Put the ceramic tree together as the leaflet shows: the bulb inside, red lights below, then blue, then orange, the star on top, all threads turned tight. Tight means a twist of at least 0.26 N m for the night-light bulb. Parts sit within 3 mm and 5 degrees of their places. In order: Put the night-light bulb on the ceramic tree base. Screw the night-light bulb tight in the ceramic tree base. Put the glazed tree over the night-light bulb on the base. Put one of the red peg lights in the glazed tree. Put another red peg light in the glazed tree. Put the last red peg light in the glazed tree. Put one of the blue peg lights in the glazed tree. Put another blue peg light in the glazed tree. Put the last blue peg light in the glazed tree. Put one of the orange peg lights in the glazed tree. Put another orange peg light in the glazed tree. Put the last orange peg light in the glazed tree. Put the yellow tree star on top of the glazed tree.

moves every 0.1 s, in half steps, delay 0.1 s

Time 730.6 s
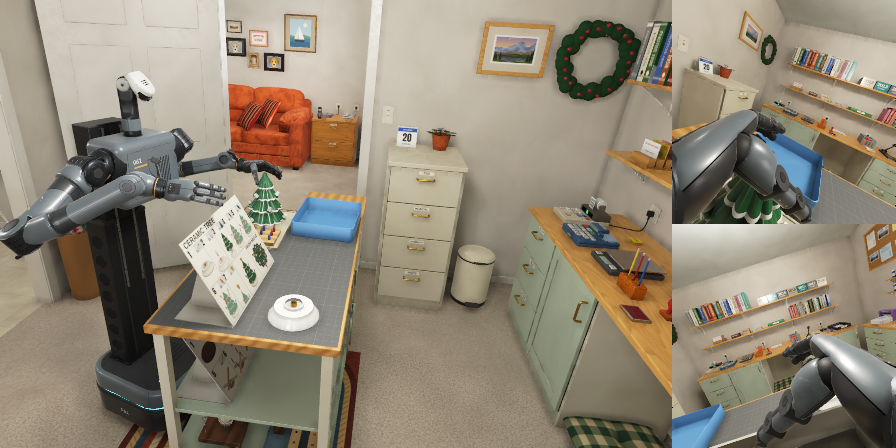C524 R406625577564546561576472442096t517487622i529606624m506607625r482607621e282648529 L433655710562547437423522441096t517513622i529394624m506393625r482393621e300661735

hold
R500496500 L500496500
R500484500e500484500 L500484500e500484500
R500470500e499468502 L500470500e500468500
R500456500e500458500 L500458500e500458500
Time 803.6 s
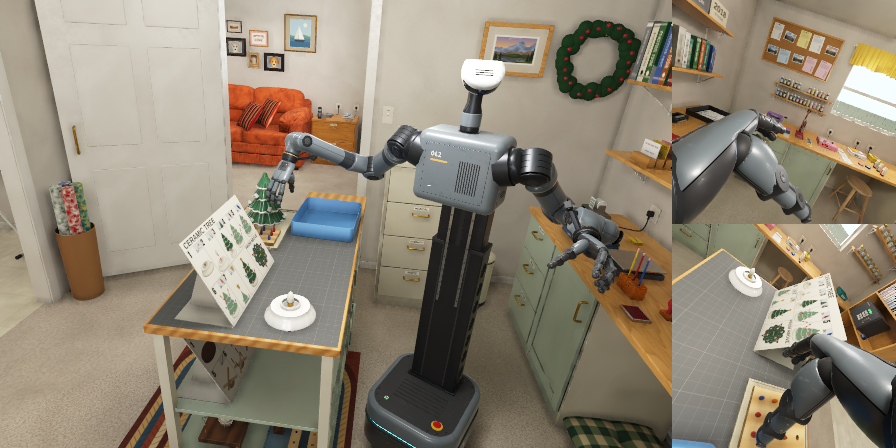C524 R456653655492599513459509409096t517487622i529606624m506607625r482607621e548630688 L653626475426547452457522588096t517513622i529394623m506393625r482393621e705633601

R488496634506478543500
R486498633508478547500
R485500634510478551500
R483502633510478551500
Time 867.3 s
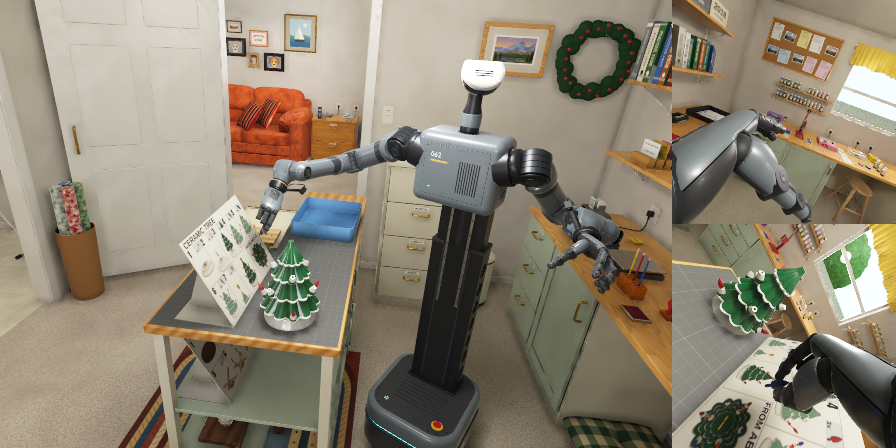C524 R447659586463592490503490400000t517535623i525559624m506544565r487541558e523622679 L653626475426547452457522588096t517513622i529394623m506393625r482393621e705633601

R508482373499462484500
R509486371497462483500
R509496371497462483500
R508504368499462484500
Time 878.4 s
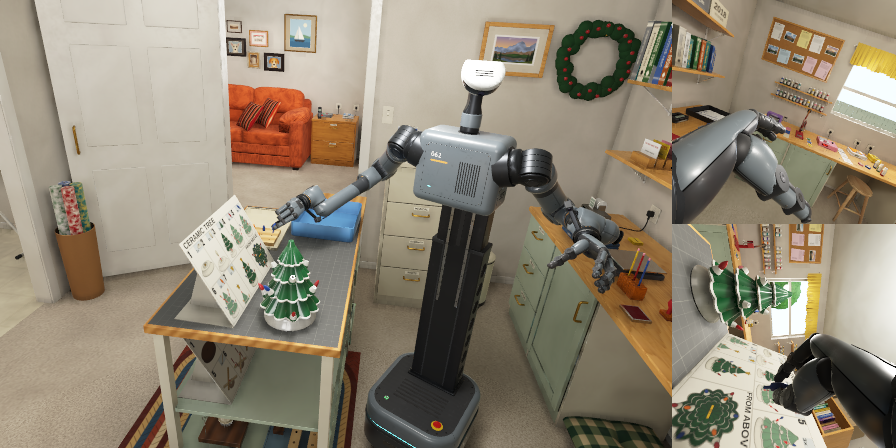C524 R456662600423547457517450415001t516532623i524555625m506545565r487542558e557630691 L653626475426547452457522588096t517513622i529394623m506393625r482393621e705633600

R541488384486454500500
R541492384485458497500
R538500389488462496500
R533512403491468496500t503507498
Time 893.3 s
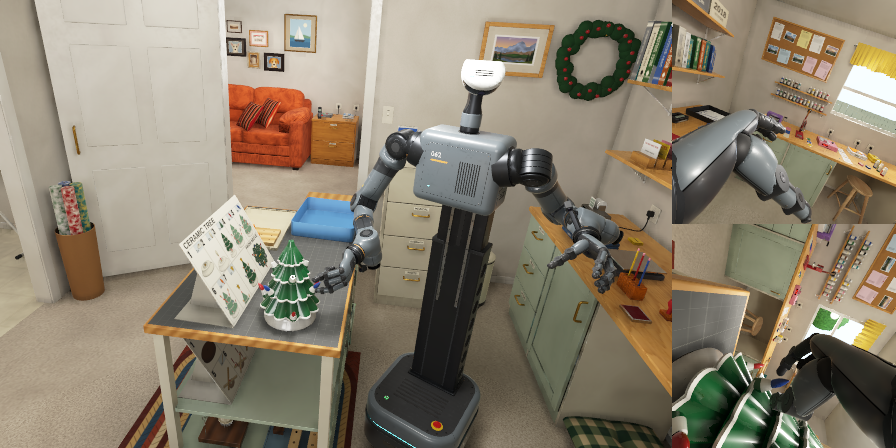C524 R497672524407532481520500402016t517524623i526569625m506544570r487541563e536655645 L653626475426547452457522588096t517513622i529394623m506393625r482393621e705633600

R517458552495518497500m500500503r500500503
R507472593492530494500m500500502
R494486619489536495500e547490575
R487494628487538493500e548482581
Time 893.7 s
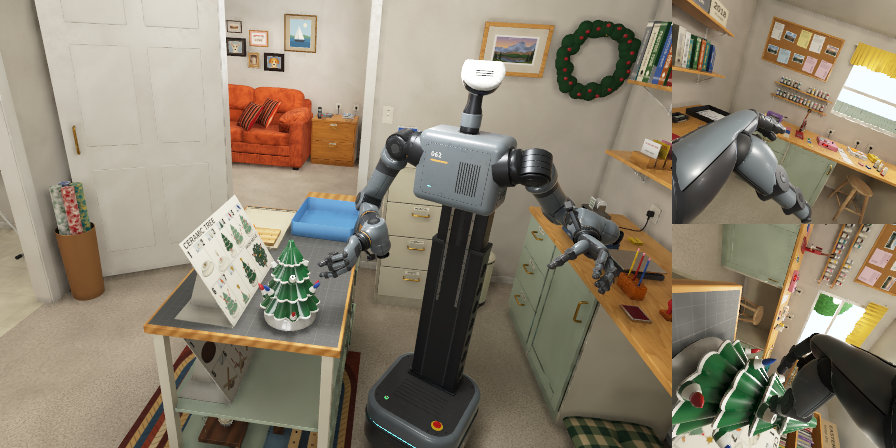C524 R500665538407535493506495400019t517521623i526571625m506544574r487540566e542655651 L653626475426547452457522588096t517513622i529394623m506393625r482393621e705633601

R481500629487538493500e551476581
R477502629487540493500e552472574
R470502624489540495500
R462506625489540495500
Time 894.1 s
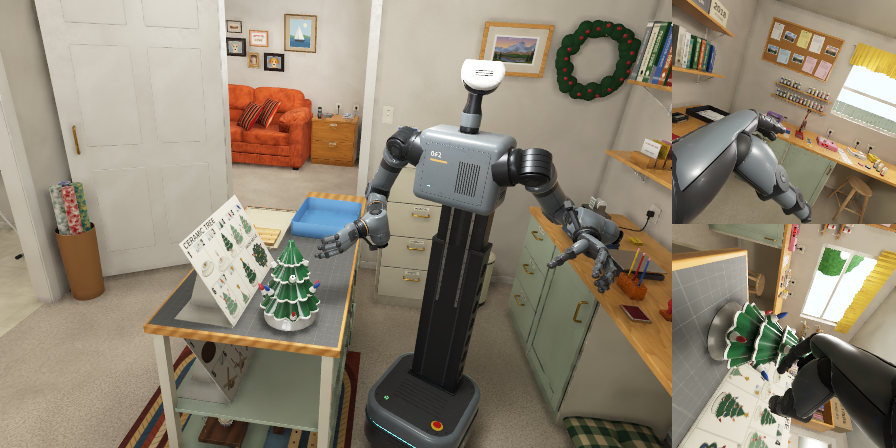C524 R496665566410541515478486404019t517521623i526571625m506544575r487540566e552650669 L653626475426547452457522588096t517513622i529394623m506393625r482393621e705633600

R451508623489540495500
R443510621487542493500
R436512617487542493500
R432514611490540493500e524482522
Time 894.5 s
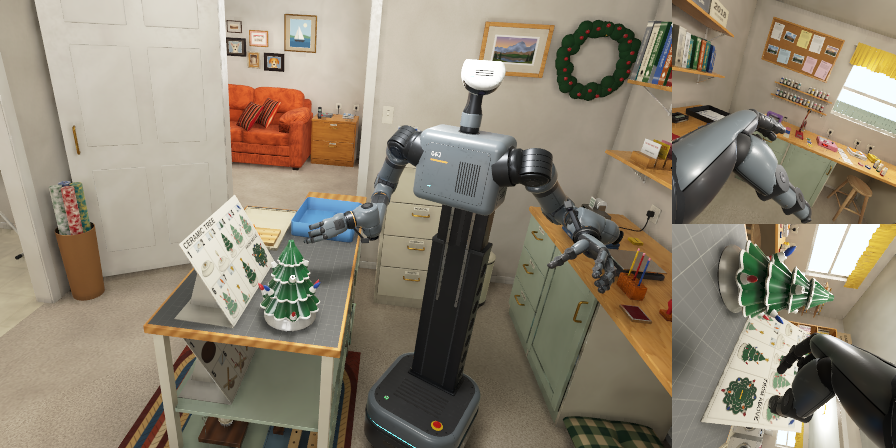C524 R486667593420548536450480416019t517521623i526571625m506544575r487540566e561643680 L653626475426547452457522588096t517513622i529394623m506393625r482393621e705633601

R428514608490538493500e512488514
R421516606489538495500e508496506
R414520603487538493500e497506493
R408520597489538492500e483512486
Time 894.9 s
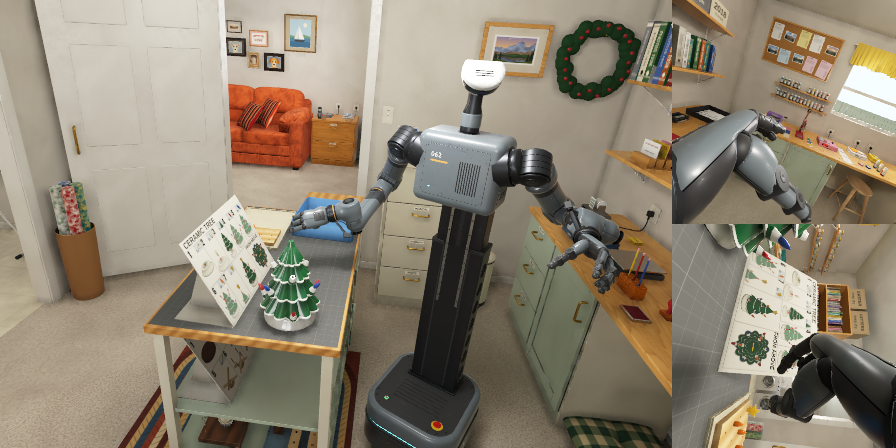C524 R470671616435556552428477434019t517521623i526571625m506544575r487540566e565640683 L653626475426547452457522588096t517513622i529394623m506393625r482393621e705633601

R402520589490536493500e469518478
R395522587489536495500e457520471
R396524583489534495500e449520468
R396524583489534495500e438518466
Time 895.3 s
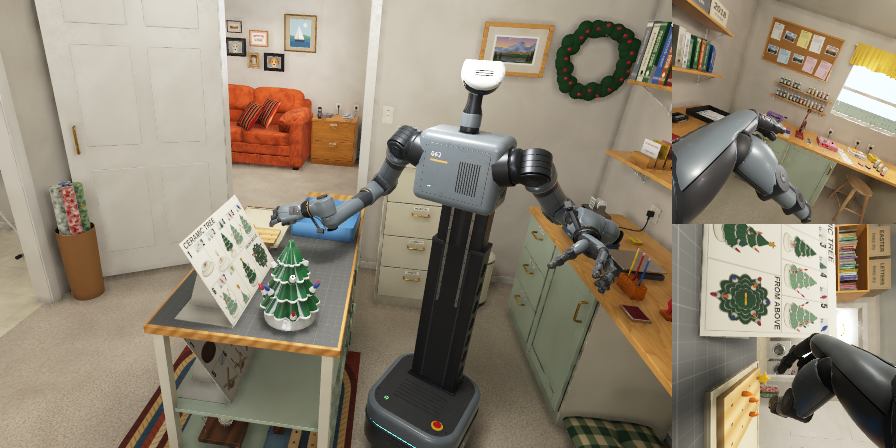C524 R450676635453563562412477458019t517521623i526571625m506544575r487540566e559643679 L653626475426547452457522588096t517513622i529394623m506393625r482393621e705633601

R404528576490532493500e437514465
R415534567492528494500e442510464
R444542544494518498500e462506470
R475546521497508500500
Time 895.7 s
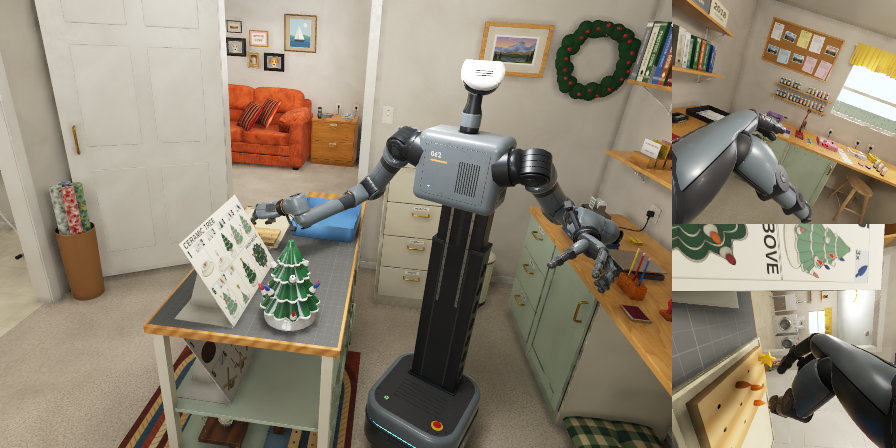C524 R431683651470569566404479479019t517521623i526571625m506544575r487540566e547646672 L653626475426547452457522588096t517513622i529394623m506393625r482393621e705633600

R493530507
R499510502
hold
hold
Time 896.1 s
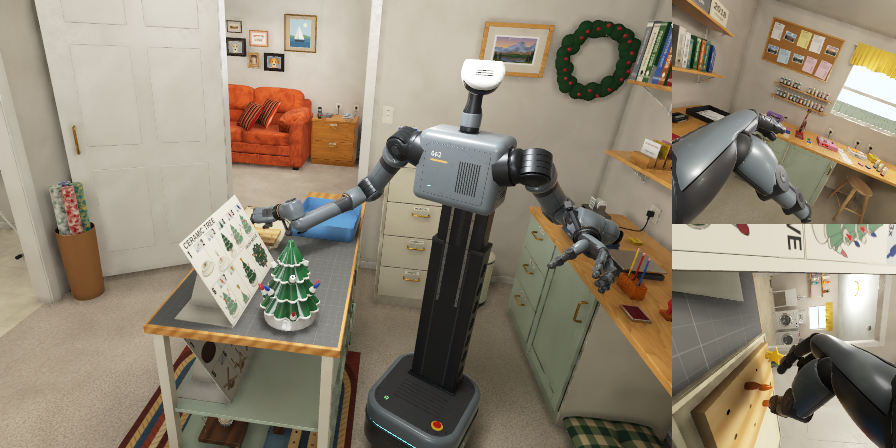C524 R430688652471570566404479481019t517521623i526571625m506544575r487540566e544647669 L653626475426547452457522588096t517513622i529394623m506393625r482393621e705633601

R499520502t500502500i500498500
R500536503t500505500i500496500
R500542503
R502538501t500504500i500496500
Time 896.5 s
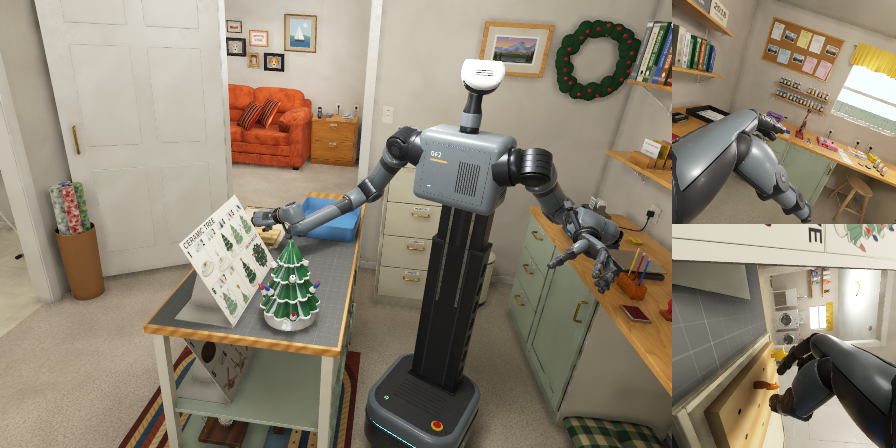C524 R430693653471570566404479481015t517524623i525568625m506544575r487540566e545648668 L653626475426547452457522588096t517513622i529394623m506393625r482393621e705633601

R500528500t500503500i500496500
R500518500t500503500i500496500
Rt500503500i500496500
R500502500t500504500i500496500
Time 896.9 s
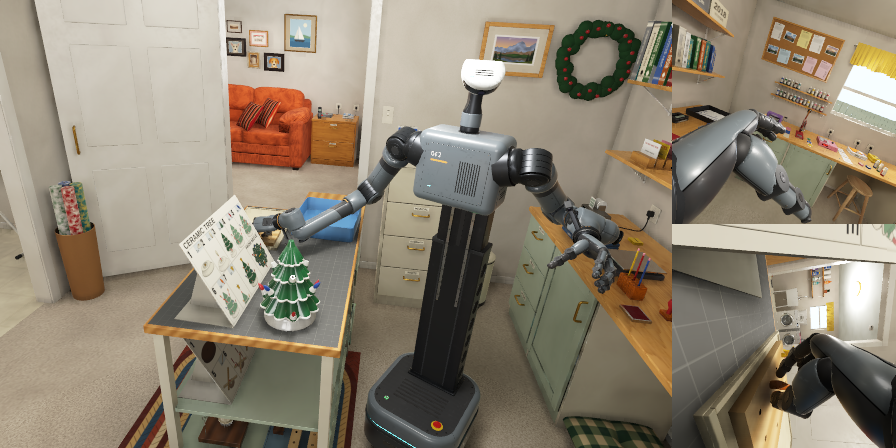C524 R430698653471570566404479481009t517528623i525563625m506544575r487540566e544649667 L653626475426547452457522588096t517513622i529394623m506393625r482393621e705633601

Ri500496500
Rt500504500i500496500
Rt500504500i500496500
Rt499504500i499495500
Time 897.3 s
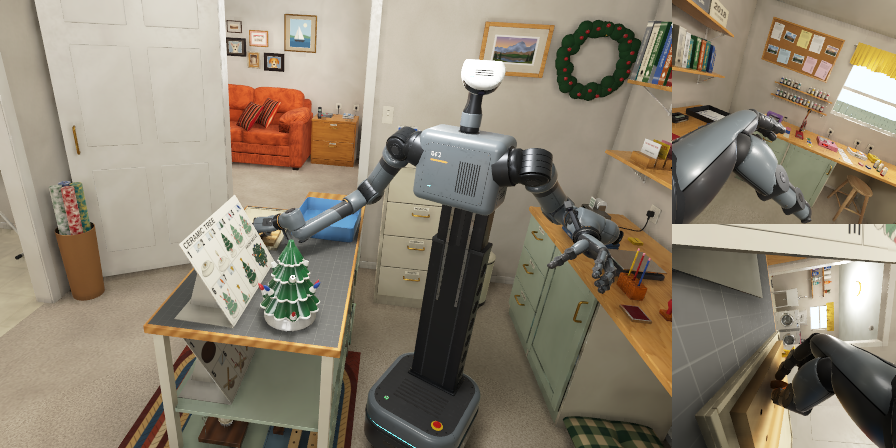C524 R430698653471570566404479481003t517532624i525559625m506544575r487540566e544649667 L653626475426547452457522588096t517513622i529394623m506393625r482393621e705633601

Rt500501499i500498499
Rt501505498i500495497m500500498r500500498
Rt501506498i499495497m500500497r500500497
Rm500500497r500500497
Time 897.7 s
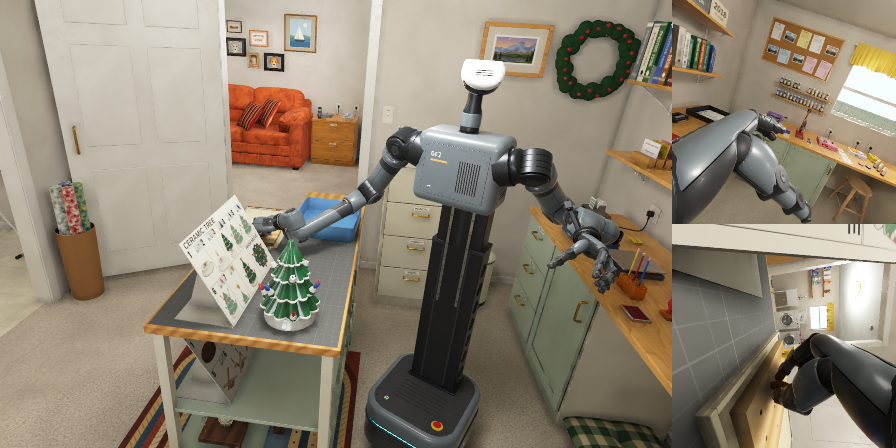C524 R430698653471570566404479481001t517533623i524557624m506544573r487540565e544649667 L653626475426547452457522588096t517513622i529394623m506393625r482393621e705633601

R500496500t501506499m500500497r500500497
R500478500i500495499m500500497r500500497
R501454498t502506499m500500497r500500497
R504426491501498498500m500500497r500500497
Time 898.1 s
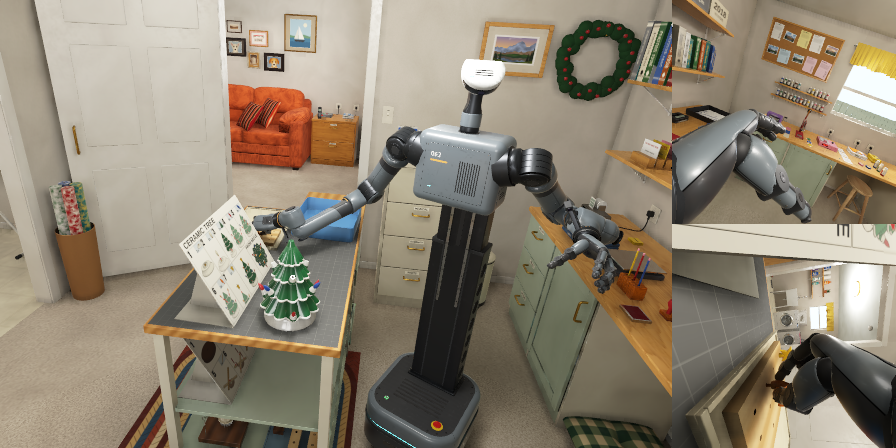C524 R430695653471570566404479481000t516534623i524557624m506544569r487540561e545648667 L653626475426547452457522588096t517513622i529394623m506393625r482393621e705633601

R507404480504496498500e497484525
R509388470506492499500m500500497r500501498e491480526
R514380460508490499500e486480520
R514378456508490499500e481480513
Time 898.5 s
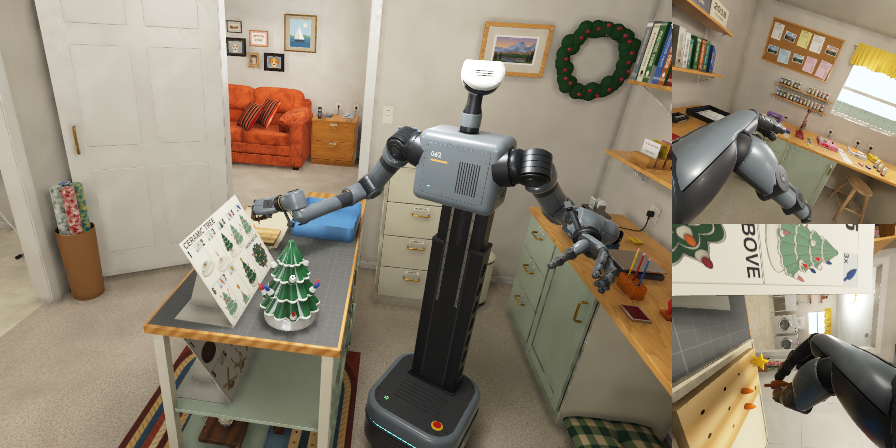C524 R431674648468568566405480475000t517534623i524557625m506544566r487541558e544645672 L653626475426547452457522588096t517513622i529394623m506393625r482393621e705633601

R515376454508488499500e471480509
R515374454510488497500e463480503
R515376454510490497500e455478497
R516376450508490499500e448476490
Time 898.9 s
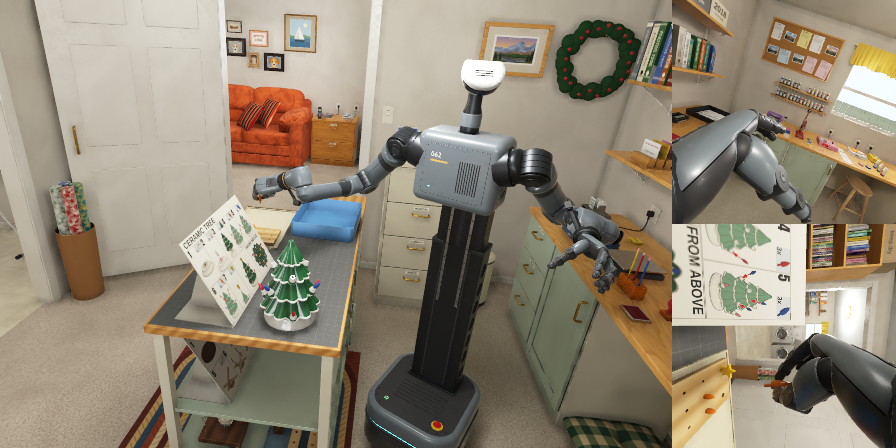C524 R435647639463564568408483466000t517534623i524557625m506544565r487541558e539641674 L653626475426547452457522588096t517513622i529394623m506393625r482393621e705633601

R518384444508488499500e443474484
R524396429511488498500
R531410412511488498500
R537434394508490499500
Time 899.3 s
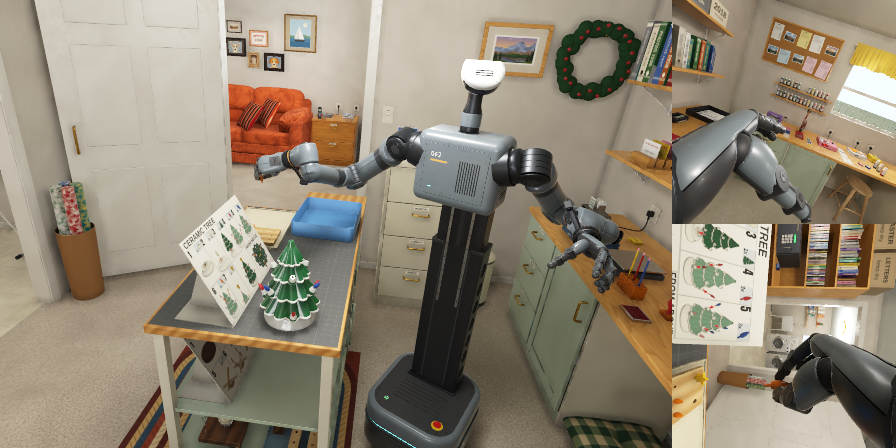C524 R439623625458559569411487457000t517534623i524557625m506544565r487541558e527636671 L653626475426547452457522588096t517513622i529394623m506393625r482393621e705633601

R539456383507490497500
R541472377506492499500
R543480375506492499500
R543484378506492499500
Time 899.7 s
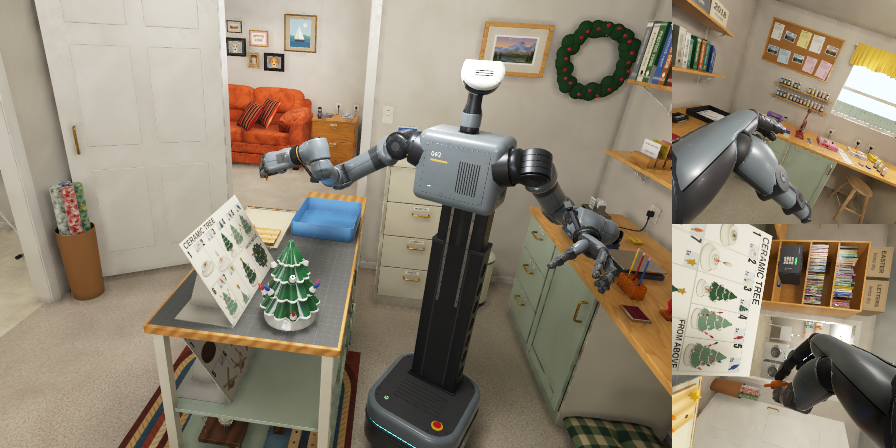C524 R448614600453556569414490450000t517534623i524557625m506544565r487541558e513632657 L653626475426547452457522588096t517513622i529394623m506393625r482393621e705633601

R542484380505492496500
R541486384504492498500e497528367
R540486389504492498500e527550352
R542488383506490499500e540540351
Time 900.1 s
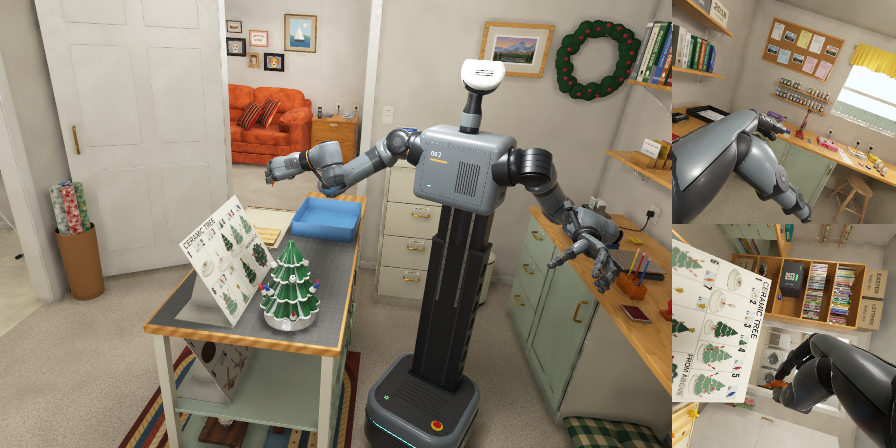C524 R457610575450553568417493445000t517534623i524557625m506544565r487541558e505632633 L653626475426547452457522588096t517513622i529394623m506393625r482393621e705633601

R543484378506490499500e547520359
R544488377507490497500e552506370
R547492376508490499500e540486389
R545510379510488500500
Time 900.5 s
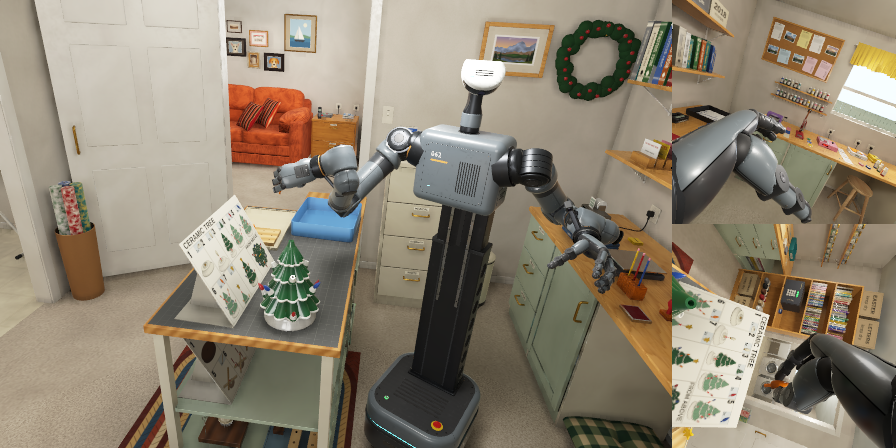C524 R466607549446551567421497439000t517534623i524557625m506544565r487541558e515637602 L653626475426547452457522588096t517513622i529394623m506393625r482393621e704633601

R543534385510486500500
R537564401510484497500
R532590414511482498500
R528606424511480498500
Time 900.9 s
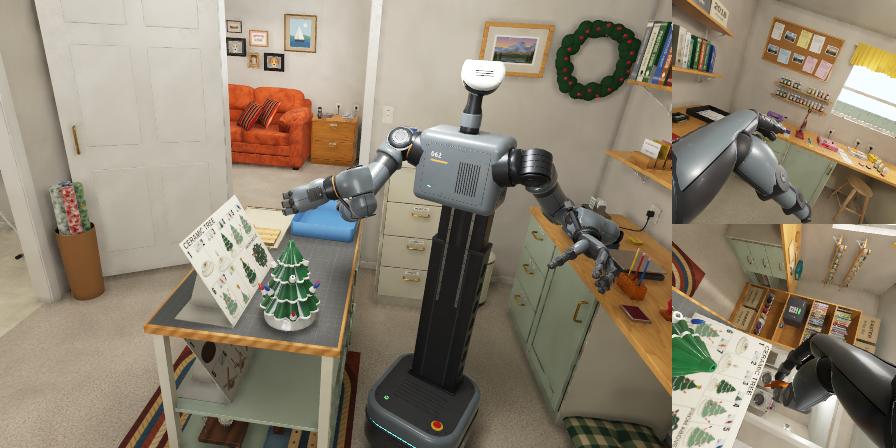C524 R475616525440546566427503431000t517534623i524557625m506544565r487541558e522634587 L653626475426547452457522588096t517513622i529394623m506393625r482393621e705633601

R523614433512480497500
R520616445512482497500
R517614456510482497500t503506498m500501500r500501500
R511596478507486497500
